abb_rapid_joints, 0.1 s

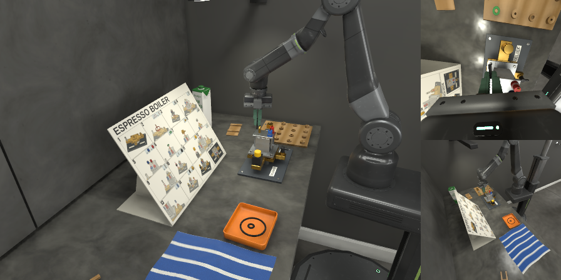R joints -2 30 95 0 55 72, 503 -48 160, 0 0 -100, -94 -35 0, 4. Torso joints 480. Base. Camera 83 992 664, 47 -75 -46, -86 -51 -4
MoveAbsJ [-2.2,30.5,94.7,0.0,55.0,72.0], vmax, fine, tool0;
g_MoveTo 4.2;
Set_torso [479.9];
Set_base [0.0,0.0,0.0];

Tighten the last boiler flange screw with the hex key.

MoveAbsJ [-2.3,30.6,94.6,-0.2,55.0,43.2], vmax, fine, tool0;
g_MoveTo 0.0;
